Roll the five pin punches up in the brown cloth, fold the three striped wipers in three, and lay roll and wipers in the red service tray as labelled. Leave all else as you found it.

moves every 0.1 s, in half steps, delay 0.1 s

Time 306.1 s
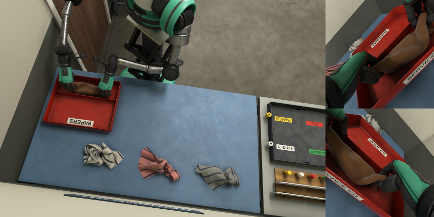C569 R387809397501599489505489401000t514543623i518558626m504556625r488550622l472552610e389741507 L434812392495599490539511591000t517455622i521438625m504444624r487446622l472444609e531775411

R500500500
hold
hold
R500502500t504523489i502482493m501493497r500501500 Lt501484493i499515495m500505498
Rt503512495i502489496m501496498r500503500l500503500 Lt500488495i500513496m500504498
Rt501496501i501499499m500502500r500507500l500506500 L500502500t500490496i500512497m501503499
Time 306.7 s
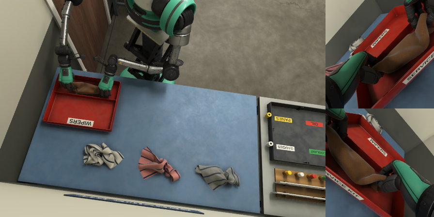C569 R387809397500599490505490401000t516542623i521557626m504556625r488551622l472553610e389741507 L434812392495599490539511591000t517456622i521438626m503444624r487446622l472444609e531775411

Rt499491502i500503500m500504501r500507499l500509500 Lt500498499i500508498m501500500r500497500l500497500
Rt499491502i500503500r500507500l501506500 Lt499507501i499503499m500498500r500495500l500494500
Rt500492501i500503500l501504500 Lt498510502i499501499m500497500r500494500l500494500
R499500502t500498500 Lt499509502m500497501
Lt499506502i500501500m500497501
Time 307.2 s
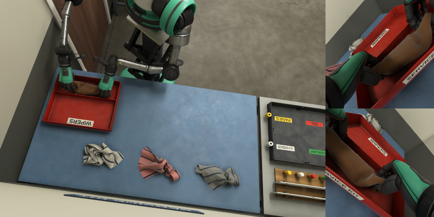C569 R387809397501599490505490401013t515532625i521561626m504560626r488560622l473562610e389741507 L434812392495599490539511591011t515466624i521439625m504441625r487440622l472438609e531775411

Rt500499500i500503500m500503500r500503500l500503500 Lt500506500i500498500m500496500r500497500l500497500
R500498500 L502498501t500504500m500497500
Ri500501500 Li500497500
Li500499500
Rt500497500i500502500m500503500r500503500l500503500 Lt501503500i500497500m500497500r500497500l501497500
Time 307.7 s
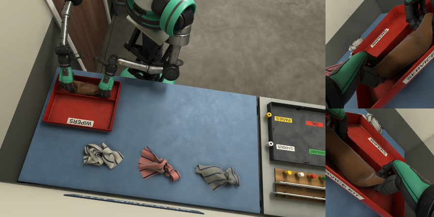C569 R387809398501599490505490401017t515531625i521563626m504563626r488563622l473565610e389741507 L434812392495599490539511591021t514472625i521436625m504437625r487437622l472435609e531775411

hold
Lt501502499
Ri500501500 Ll500499500
Rt501497500i500503500m500503500r500503500l500504500 Lt501502499i500498500m500497500r500497500l500497500
Ri500503500
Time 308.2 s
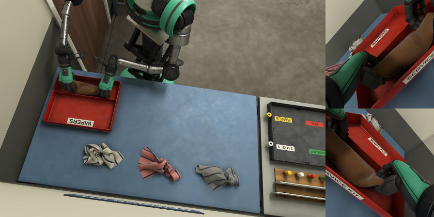C569 R387809398501599490505490401022t514528625i521565625m504566626r488566622l473568610e389741507 L434812392495599490539511591027t515475624i521434625m504434625r487434622l473432609e531775411

hold
hold
Lt500498500i500502500m500501500r500504500l500504500
Lt500492499i500505499m500503499r500506500l500506500
Lt501486498i500507499m500504499
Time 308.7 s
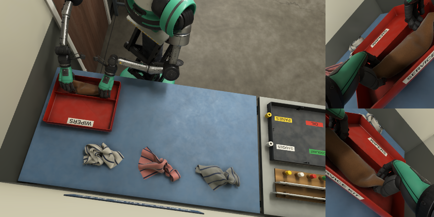C569 R387809398501599490505490401028t515525625i521568626m504569626r488569622l473571610e389741507 L434812392495599490539511591029t515476624i521433625m504432625r487434622l473432609e531775411

Lt501487497i500506498m500504499l500503500
Rt500497500i500503500m500503500r500503500l500503500 Lt501493498i500503499m500502499l500501500
Lt500503500i500497500m500498500r500496500l500496500
Lt499510502i500492501m500494501r500492500l500492500
R499498502 Lt499512502i500491501m500493501r500492500l500491500
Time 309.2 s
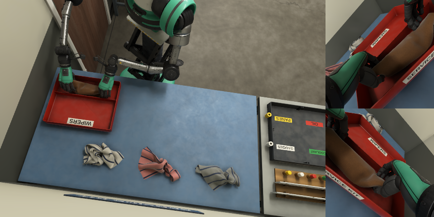C569 R387809398501599490505490401033t515523625i521571626m504571626r488571622l473574610e389741507 L434812392495599490539511591017t515467622i521436624m504435624r487435622l473433609e531775411

Lt500509502
hold
R500500500 Lr500498500
hold
Lt500499500r501498500
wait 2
Lr500498500
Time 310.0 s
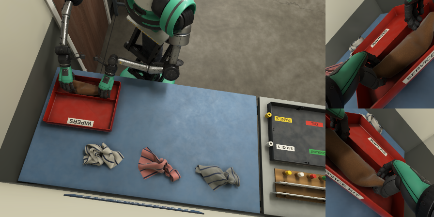C569 R387809398501599490505490401033t515523625i521571626m504571626r488572622l473574610e389741507 L434812392495599490539511591034t515478624i521429625m504429625r488429621l473426609e531775411

hold
R501500498 Lr500497500
L498500499r499497500
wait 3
R498496499t500499500i500501500r500501500 L501496498r500496500
R496490499t500498500m500501500l500501500 L503490497t500502500i500498500m500498500r500495501l500498500
R494482500i500502500m500502500r500502500l500502500 L508482496r500494501
R491478501 L510478495t500503500i500497500m500497500r500493501l500497500
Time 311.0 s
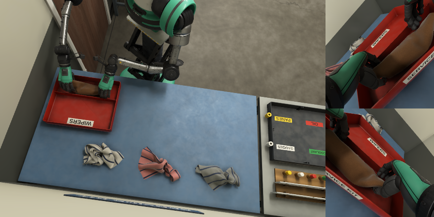C569 R386808397501599490505490401035t515522625i521572626m504572626r488573622l473575610e389741507 L434811392495599490539511591036t515479624i521427625m504428625r488427622l473425609e531775411

R491474501t500497500i500503500m500503500r500503500l500502500 L511474498r500497500
R493472502t500498500i500501500m500501500r500501500 L513472500t500503500i500498500m500497500r500500499l500497500
R494472500t500496500i500504500m500504500r500504500l500504500e492482504 L511472500t500503500i500497500m500497500r500500499l500497500
R494472500t500498500i500501500m500501500r500501500l500502500 L510472497
R494470498t500495500i500505500m500505500r500505500l500505500 L510472495501500498500t500504500i500496500m500496500r500497500l500496500
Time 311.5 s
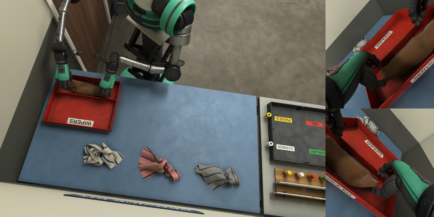C569 R384801398500599490505490401044t515518625i521576626m504576626r488577622l472579610e387737508 L437804391495599490539511591045t515483624i521423625m504423625r488422621l472421609e533774409

R496470499t500499500i500501500m500501500r500501500l500501500 L510472497t500503500i500498500m500498500l500498500
R497472497500498500500t500497500i500504500m500503500r500504500l500503500 L510472497500504500500t500503500i500498500m500498500l500498500
R499474496500496500500i500502500r500502500 L510472495500508500500l500499500
R502472494500494500500 L511472493500510500500e511490481
R505472493500494500500 L509472493500510500500e511488481
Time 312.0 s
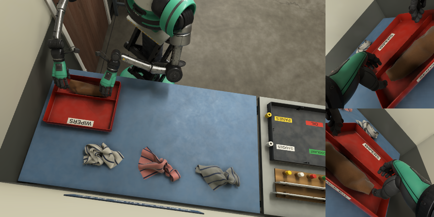C569 R384794397501599490507490401050t515514625i521580626m504580626r487580622l472583610e386735508 L439797390495599490542511590051t515486624i521420625m504420625r488420621l472418609e534773407

R505474491500494500500 L508472490501510498500
R508474490500494500500 L508472488501510498500
R508476488500494500500 L508474488500510500500
R508476488500494500500 L508476490500510500500
R508482490500496500500 L505482491
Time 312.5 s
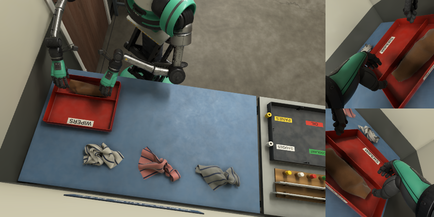C569 R385788394501599490512490401051t515514625i521580626m504580626r487581622l472583610e386733506 L441790387495599491551510586052t515487624i521420625m504420625r488420621l472417609e537770403

R505488493500498500500 L502488494500504500500
R501494496500498500500 L501494498
R500498500
hold
hold
hold
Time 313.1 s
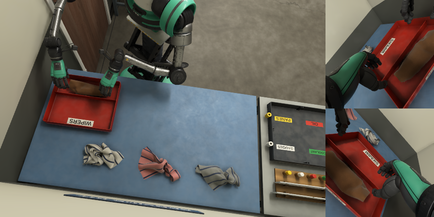C569 R386786393501599490514490402051t515514625i521580626m504580626r487581622l472583610e386732505 L442788386495599491553510584052t515487624i521420625m504420625r488420621l472417609e538769401

hold
B500500504
B501499512
B502498522
B503497530
B503496538
B504496546
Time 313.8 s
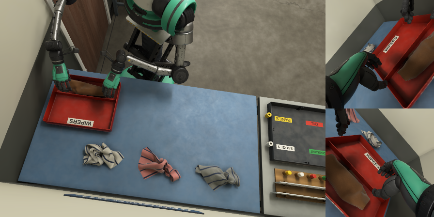C569 R390786387502599490519490402051t515514625i521580626m504580626r487581622l472583610e384732498 L447788383495599491548510587052t515487624i521420625m504420625r488420621l472417609e542769404

B505495554
B506495561
L501500498 B506494568
B507494573
B507493577
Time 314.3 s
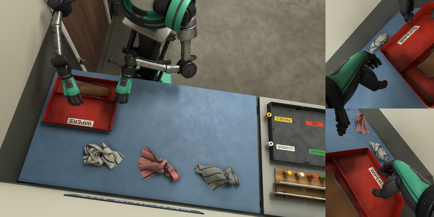C569 R409786367504599490539490408051t515514625i521580626m504580626r487581622l472583610e380732475 L464788374497599490530510595052t515487624i521420625m504420625r488420621l472417609e554769413

B507493580
B507492584
B508492586
B508492587
B508493586
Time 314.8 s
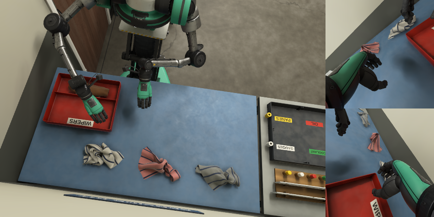C569 R442786345506599492564490423051t515514625i521580626m504580626r487581622l472583610e383732440 L493788368500599490501510599052t515487624i521420625m504420625r488420621l472417609e567769432

B508493585
B508493583
B507493580
B507493577
B506493572
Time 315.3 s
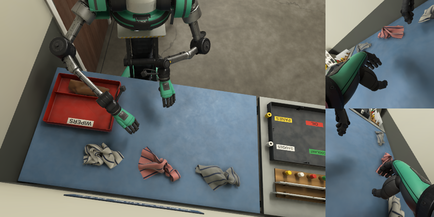C569 R481786333509599494584490446051t515514625i521580626m504580626r487581622l472583610e397732406 L523788370503599490471510595052t515487624i521420625m504420625r488420621l472417609e575769453

B506494566
B505495559
B505496553
B504496546
B504496537
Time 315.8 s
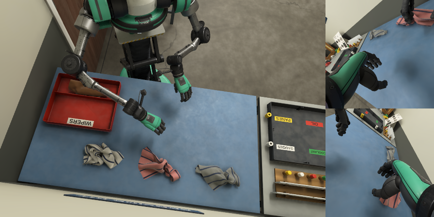C569 R513786332510599496594490467051t515514625i521580626m504580626r487581622l472583610e414732384 L545788378505599491450510586052t515487624i521420625m504420625r488420621l472417609e576769471

B503497528
B502498520
B500499511
hold
hold
